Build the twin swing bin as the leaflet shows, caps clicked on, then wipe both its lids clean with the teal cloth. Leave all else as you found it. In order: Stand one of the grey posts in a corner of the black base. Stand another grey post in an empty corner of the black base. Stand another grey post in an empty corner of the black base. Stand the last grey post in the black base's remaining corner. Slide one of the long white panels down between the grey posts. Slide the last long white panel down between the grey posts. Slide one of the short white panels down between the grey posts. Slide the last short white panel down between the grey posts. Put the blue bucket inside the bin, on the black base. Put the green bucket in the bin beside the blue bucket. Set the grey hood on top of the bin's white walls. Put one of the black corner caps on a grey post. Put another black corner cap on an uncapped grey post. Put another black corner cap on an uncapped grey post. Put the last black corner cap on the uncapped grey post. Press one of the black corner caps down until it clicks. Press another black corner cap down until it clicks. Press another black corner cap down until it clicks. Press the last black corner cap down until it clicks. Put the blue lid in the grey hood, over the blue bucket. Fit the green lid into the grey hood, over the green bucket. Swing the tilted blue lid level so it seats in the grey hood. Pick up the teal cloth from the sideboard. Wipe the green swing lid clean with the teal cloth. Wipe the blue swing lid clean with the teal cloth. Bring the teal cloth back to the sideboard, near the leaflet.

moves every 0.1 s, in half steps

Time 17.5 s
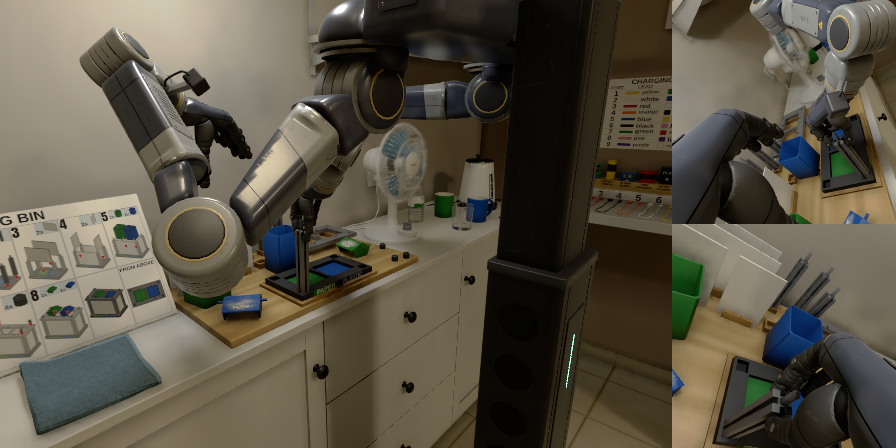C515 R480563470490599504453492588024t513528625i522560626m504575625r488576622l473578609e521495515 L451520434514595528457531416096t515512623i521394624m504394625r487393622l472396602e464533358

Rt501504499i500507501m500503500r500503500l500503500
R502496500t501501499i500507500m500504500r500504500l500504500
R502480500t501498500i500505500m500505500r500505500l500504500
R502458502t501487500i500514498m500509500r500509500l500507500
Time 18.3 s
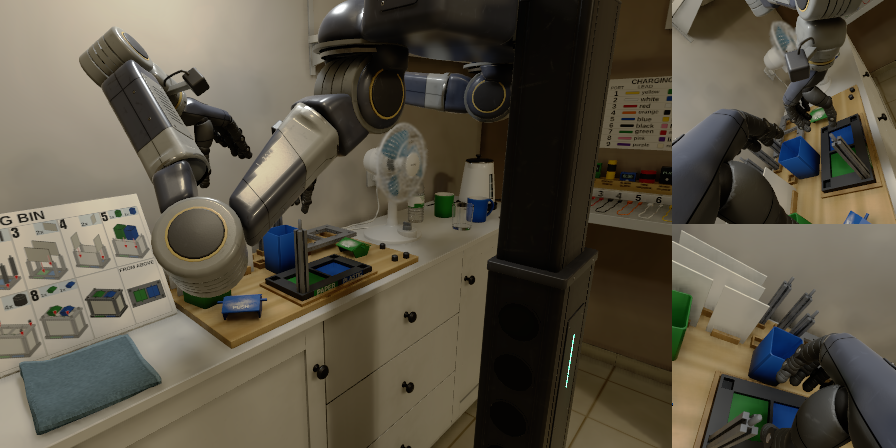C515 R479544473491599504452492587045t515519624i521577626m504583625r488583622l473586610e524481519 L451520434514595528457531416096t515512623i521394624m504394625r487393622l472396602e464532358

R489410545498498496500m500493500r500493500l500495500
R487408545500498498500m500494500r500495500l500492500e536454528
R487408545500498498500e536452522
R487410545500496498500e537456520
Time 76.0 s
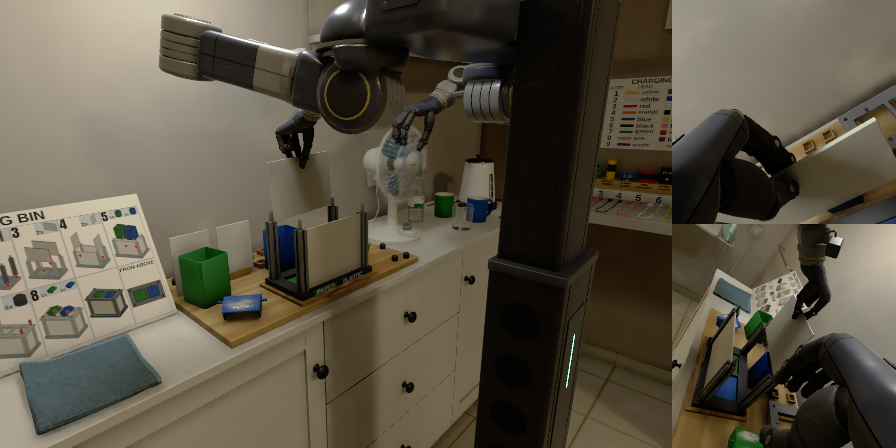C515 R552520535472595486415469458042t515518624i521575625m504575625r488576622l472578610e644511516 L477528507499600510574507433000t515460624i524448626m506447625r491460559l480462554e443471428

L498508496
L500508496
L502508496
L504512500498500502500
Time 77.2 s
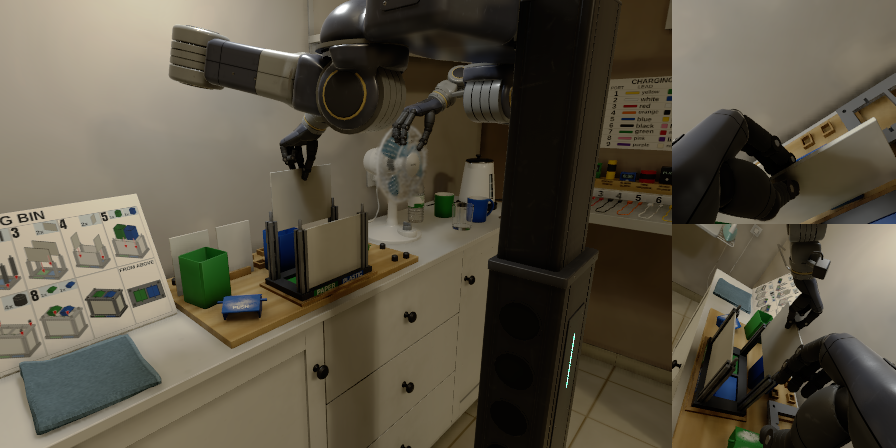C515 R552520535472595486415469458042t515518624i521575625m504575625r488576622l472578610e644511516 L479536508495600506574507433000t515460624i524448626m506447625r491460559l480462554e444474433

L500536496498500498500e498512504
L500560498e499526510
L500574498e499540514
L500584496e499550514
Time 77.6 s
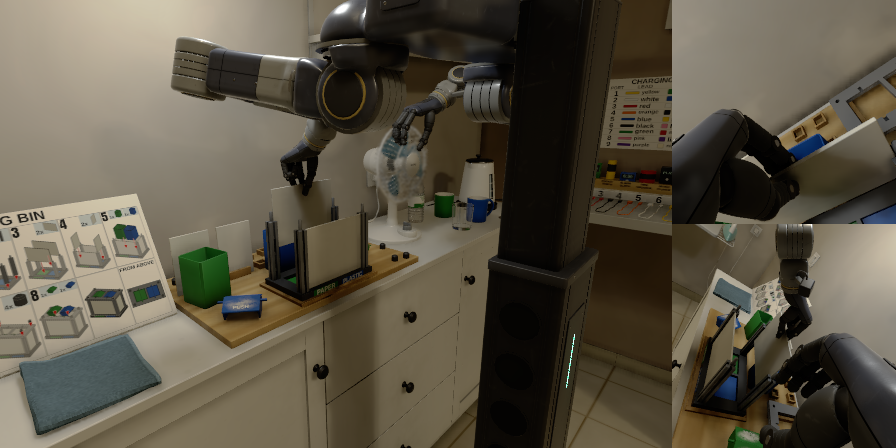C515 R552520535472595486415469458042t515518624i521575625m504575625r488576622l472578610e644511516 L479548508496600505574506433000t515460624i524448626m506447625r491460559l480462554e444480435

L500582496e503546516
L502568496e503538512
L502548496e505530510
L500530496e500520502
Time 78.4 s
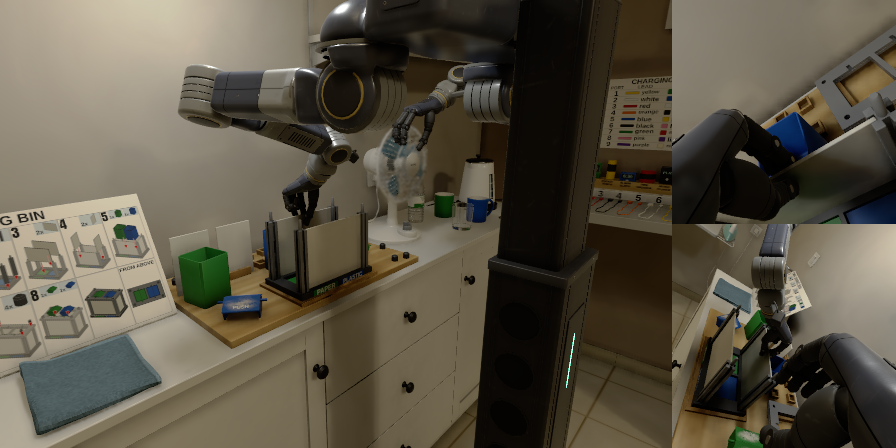C515 R552520535472595486415469458042t515518624i521575625m504575625r488576622l472578610e644511516 L478566508496600505574506433000t514460624i524448626m506447625r491460559l480462554e445490438

L500500496
Lt505469485i495516493m499513493l499500500
Lt501489496i498505498m500505498l499500500
Lt500501500i499499500m501499500l501500500
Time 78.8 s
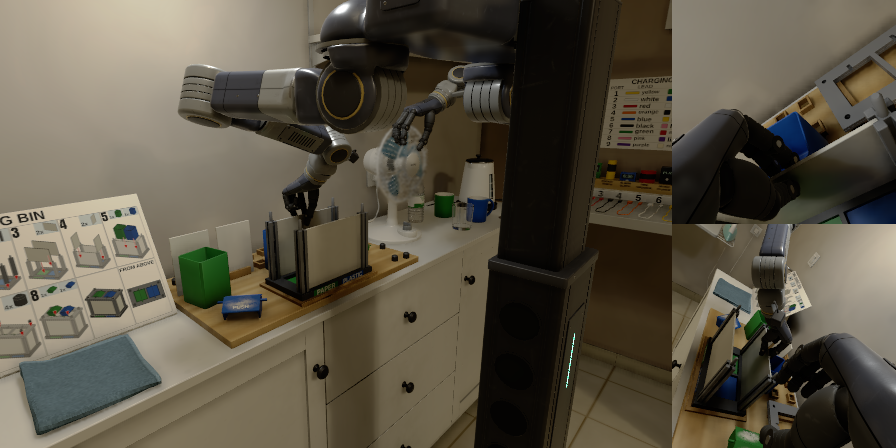C515 R552520535472595486415469458042t515518624i521575625m504575625r488576622l472578610e644511516 L478566508496600505574506433000t515461624i526448626m505447625r491460559l479462554e445490438

Lt500502500i497498500m501498500l501500500
Lt500503500i499497500m500497500
Lt500503500i499496500m500496500
Lt500510500i499487500m501490500r500500502l500500503
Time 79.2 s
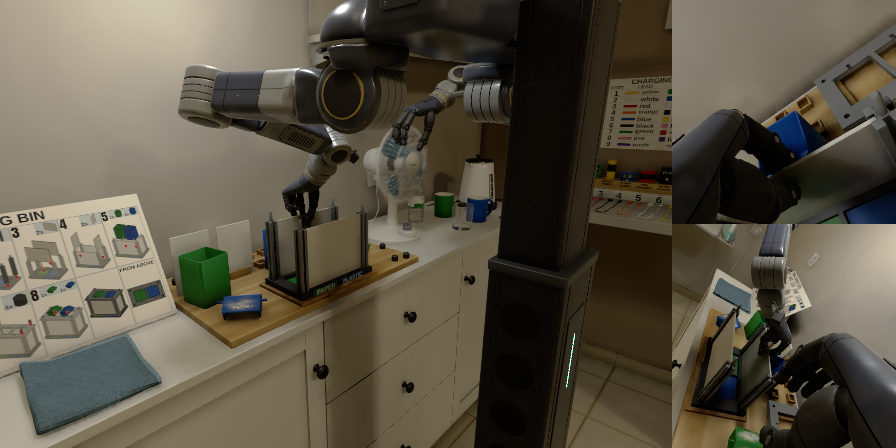C515 R552520535472595486415469458042t515518624i521575625m504575625r488576622l472578610e644511516 L479566508496600505574506433006t515465624i524444626m506443625r491460559l479462554e445490438

Lt500508500i499489500r500499505
hold
Li500498500
Lr499500502l500499501
Lr499500502
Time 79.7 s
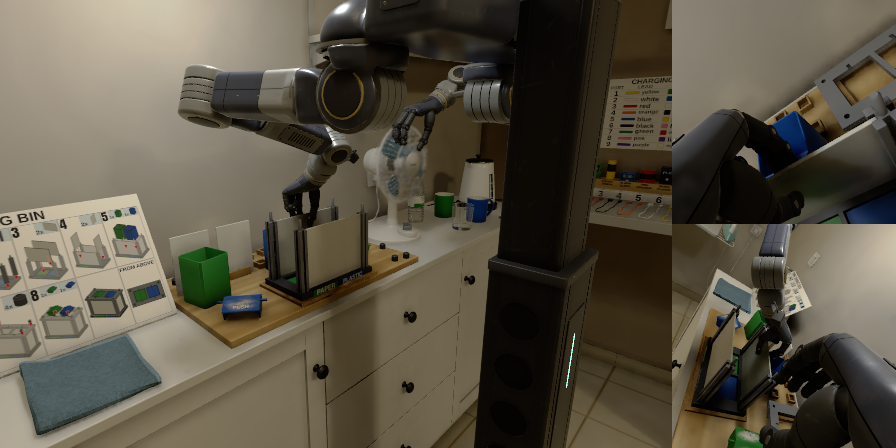C515 R552520535472595486415469458042t515518624i521575625m504575625r488576622l472578610e644511516 L479566508496600505574506433022t515472624i524434626m506435625r491460564l479462557e445490438

L500496496
L500478496r500500502l500500501
L498454498l500500501
L492428499e493458482
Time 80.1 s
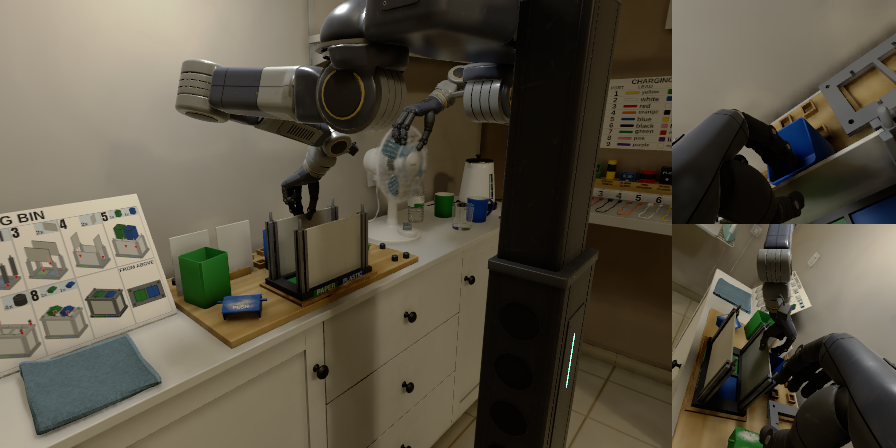C515 R552520535472595486415469458042t515518624i521575625m504575625r488576622l472578610e644511516 L478559508496600505574506433022t515472624i524435626m506435625r490460566l479462559e444488437

L484408497500502500500e490444471
L466404496e485444455
L448414495498502498500e484454447
L424442497496502496500e482470439
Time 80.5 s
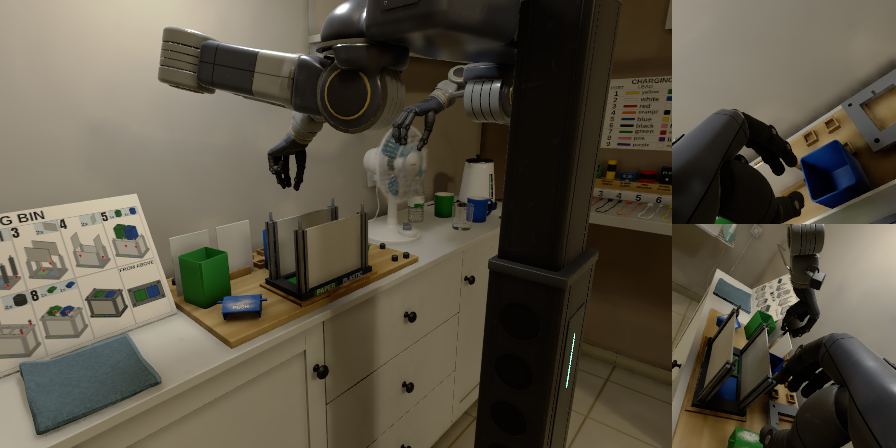C515 R552520535472595486415469458042t515518624i521575625m504575625r488576622l472578610e644511516 L469540508497600504573505432022t515472624i524435626m506435625r490460566l479461559e442476428

L404470496e480490435
L394488497498502498500e482504441
L396500497498504498500e485512449
L402520496e487522461
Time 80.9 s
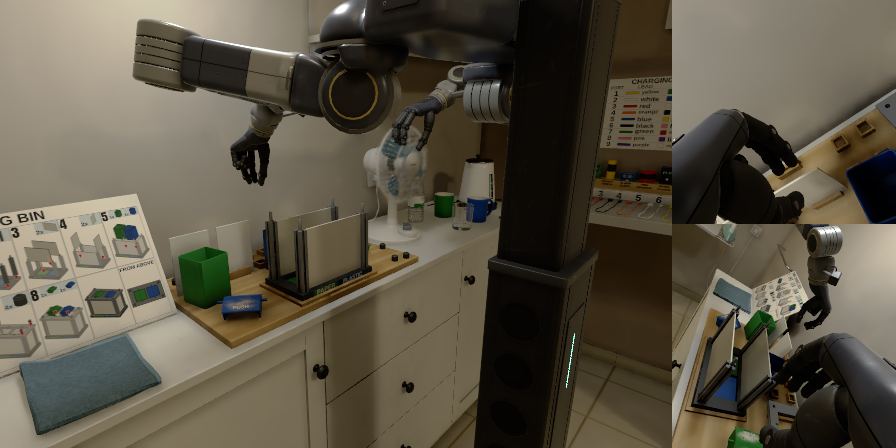C515 R552520535472595486415469458042t515518624i521575625m504575625r488576622l472578610e644511517 L449538508499600502572502430022t515472624i524435626m506435625r490460566l479461559e438476416

L410540496498502498500e488534471
L430566497498502498500e491544489
L452582497500502500500e494546498
L474572498500502500500
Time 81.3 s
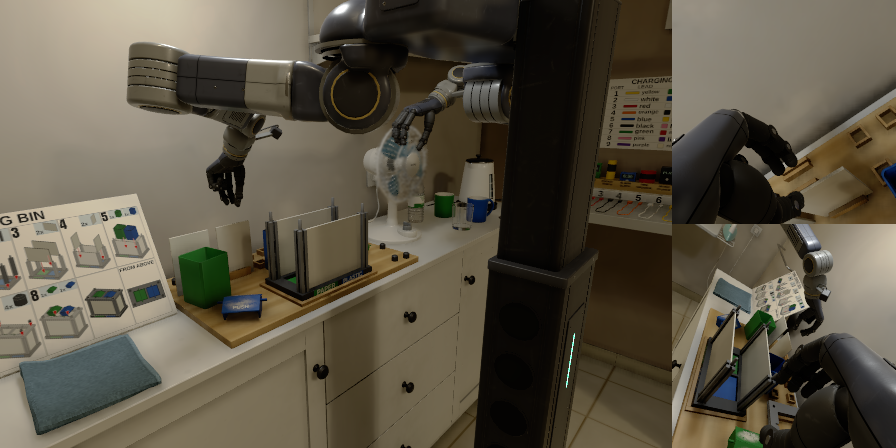C515 R552520535472595486415469458042t515518624i521575625m504575625r488576622l472578610e644511516 L432553507500600500570500429022t515472624i524435626m506435625r490460566l479461559e436484412

L488550497
L498524496
hold
L502498498
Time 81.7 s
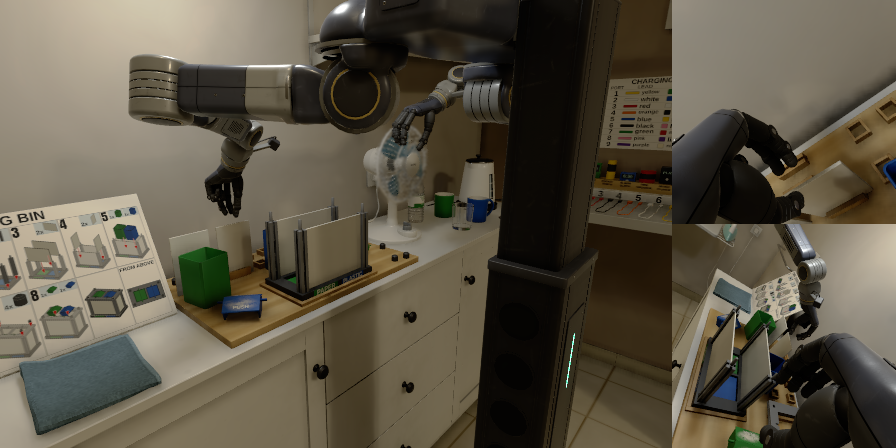C515 R552520535472595486415469458042t515518624i521575625m504575625r488576622l472578610e644511516 L432558507500600500570500429022t515472624i524435626m506435625r490460566l479461559e436489412

hold
L500502498
L500514498
L502528498
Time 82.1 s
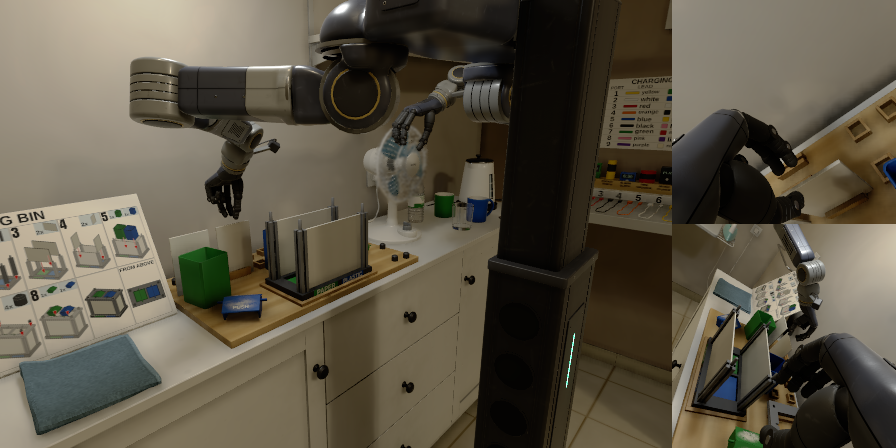C515 R552520535472595486415469458042t515518624i521575625m504575625r488576622l472578610e644511516 L431560507500600500570500429022t515472624i524435626m506435625r490460566l479461559e436490412

L502542498e501520510
L500550498
L500544498
L502534498
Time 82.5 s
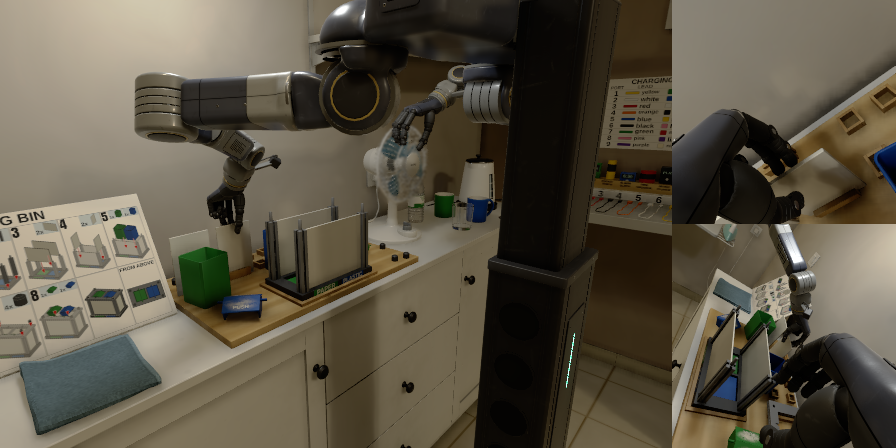C515 R552520535472595486415469458042t515518624i521575625m504575625r488576622l472578610e644511517 L432570508500600500570500429022t515472624i524435626m506435625r490460566l479461559e436495414

L500516496
L500504496
hold
hold
Lt500495500i500506500m500505500
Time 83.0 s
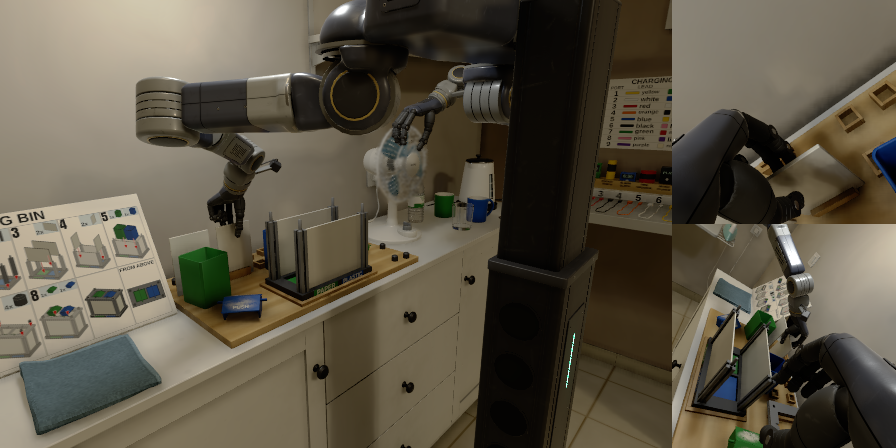C515 R552520535472595486415469458042t515518624i521575625m504575625r488576622l472578610e644511517 L432572507500600500570500429022t515472624i524435626m506435625r490460566l479461559e436497414

hold
Li500506499
Lt500496500i500507499m500505500
Lt500496500i500506500m500505500
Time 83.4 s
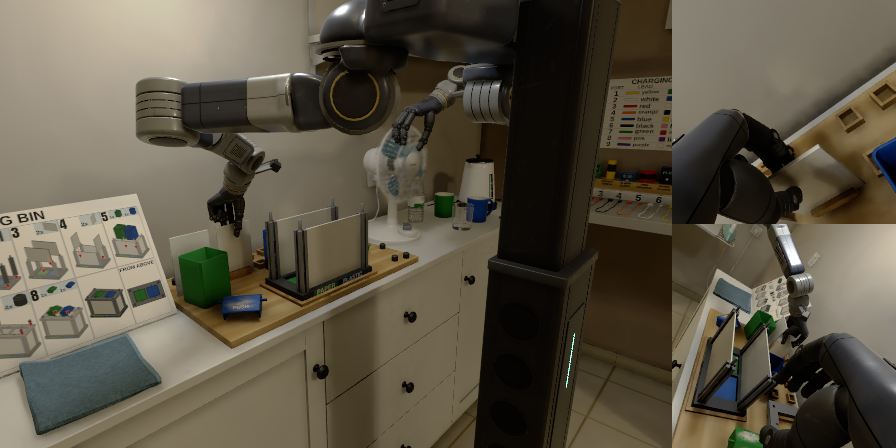C515 R552520535472595486415469458042t515518624i521575625m504575625r488576622l472578610e644511517 L432572507500600500570500429009t515467624i524443625m506441625r490460566l479461559e436496414

Lt500496500m500505500
Lt500496500i500505500m500505500
Lt500496500i500504500m500505500
Lt500497500i500502500m500505500
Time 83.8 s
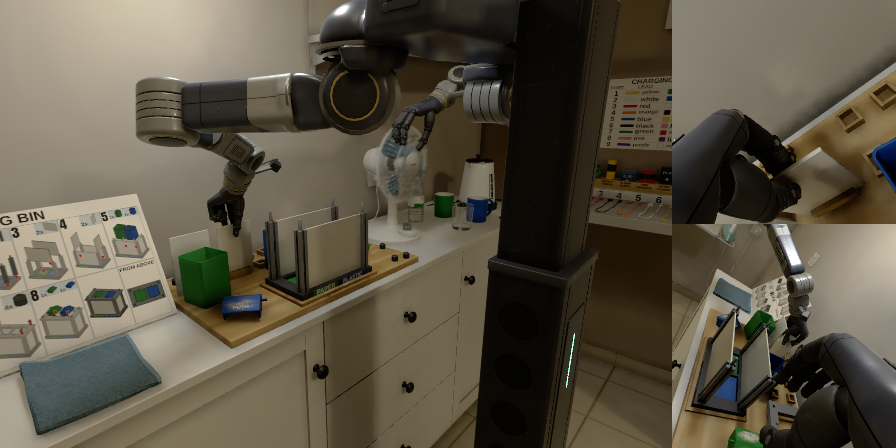C515 R552520535472595486415469458042t515518624i521575625m504575625r488576622l472578610e644511517 L432572507500600500570500429002t515464625i524447626m506446625r490460566l479461559e436496414

Lt502485495i498507497m499505497r500500499l500499499
Lt504470486i496514493m499511492r500500497l501499498
Lt506460476i495519489m498516488l501499497
Lt506463478m498517489r500500497
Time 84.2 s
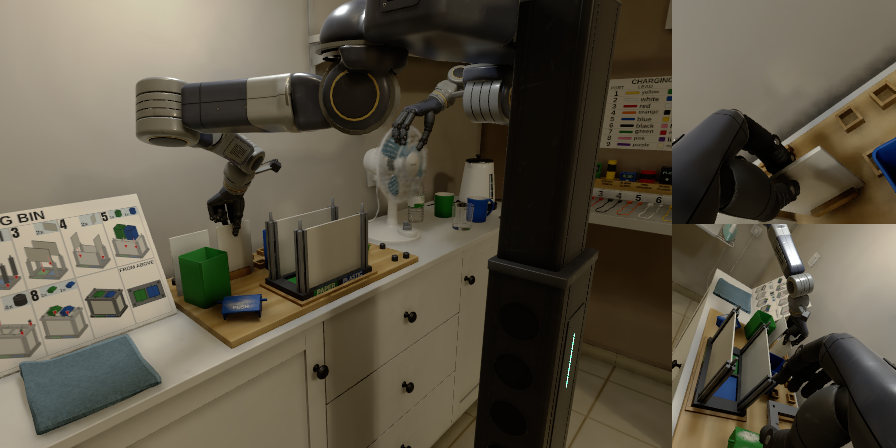C515 R552520535472595486415469458042t515518624i521575625m504575625r488576622l472578610e644511517 L432572507500600500570500429000t515460624i523448625m507447624r490460563l479460557e436497414

Lt505463478i494521489m497518489r500500497l500500498
Lt506464479r500500497l500500498
Lr500500497l500500498
hold
Li494521490r500499498l502502500
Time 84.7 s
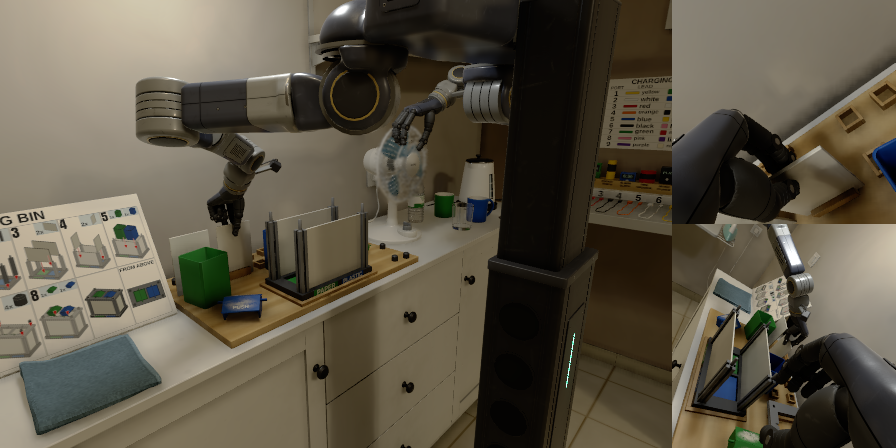C515 R552520535472595486415469458042t515518624i521575625m504575625r488576622l472578610e644511517 L431572507500600500570500429000t515460623i524448625m507447624r490460560l479460554e436497414

Lt505463479
hold
hold
hold
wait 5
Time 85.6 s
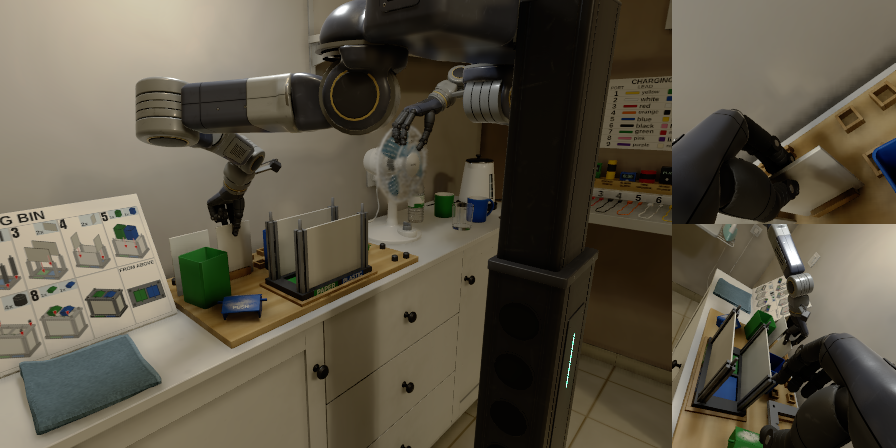C515 R552520535472595486415469458042t515518624i521575625m504575625r488576622l472578610e644511517 L432572507500600500570500429000t515460623i523448626m507447624r490459559l480462554e436497414

L502478498
L502452498500502500500e498468496
L506426498500510500500e499456490
L514412499500520498500e499452482
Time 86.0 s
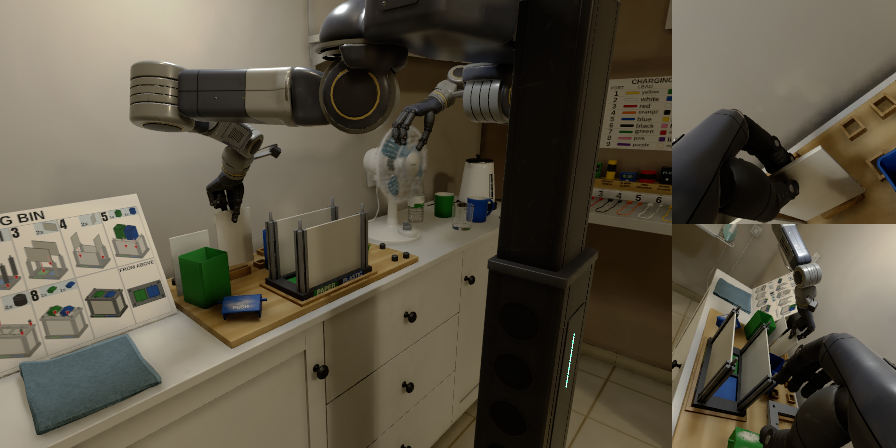C515 R552520535472595486415469458042t515518624i521575625m504575625r488576622l472578610e644511516 L432560508500600500566500425000t515460623i523448626m507447624r490459559l480462554e436491412

L518406499502530498500e498454472
L520404499502536498500e500458472
L518404501502538496500e503462478
L520408501502538496500e503474480
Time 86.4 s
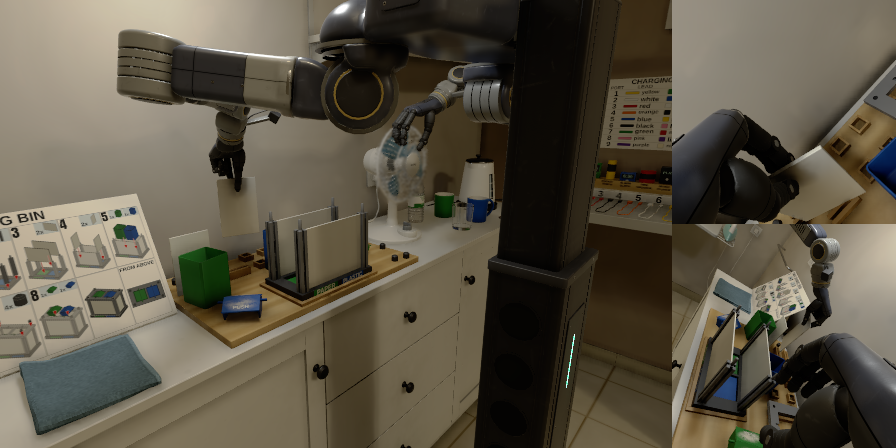C515 R552520535472595486415469458042t515518624i521575625m504575625r488576622l472578610e644511516 L436542508502600501547500412000t515460623i523448626m507447624r490459559l480462554e436481406

L522408501502538498500e501484484
L526414500502538498500e502488494
L534424502502536496500e502492502
L542434503502538496500e501500508
